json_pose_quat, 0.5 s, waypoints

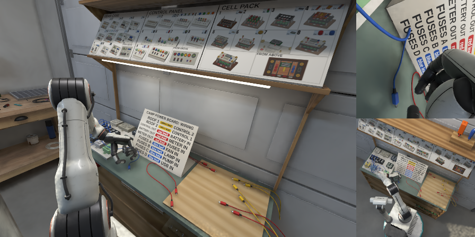R 438 276 50, -17 -66 -73, 97 -25 0, 12, tips 24 42 155, 25 91 157, 9 62 105, -14 57 93, -30 56 85. Base. Camera -46 -326 662, 78 48 -40, 54 -84 6
{"arm": {"position": [0.438, 0.276, 0.050], "rotation": [0.224, 0.738, 0.569, -0.287], "gripper": 0.012, "thumb": [0.024, 0.042, 0.155], "index": [0.025, 0.091, 0.157], "middle": [0.009, 0.062, 0.105], "ring": [-0.014, 0.057, 0.093], "little": [-0.030, 0.056, 0.085]}, "base": [0.000, 0.000, 0.000]}

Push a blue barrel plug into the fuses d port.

{"arm": {"position": [0.439, 0.270, 0.005], "rotation": [0.232, 0.741, 0.547, -0.314], "gripper": 0.013, "index": [0.025, 0.091, 0.156], "ring": [-0.014, 0.057, 0.094], "little": [-0.029, 0.056, 0.084]}}
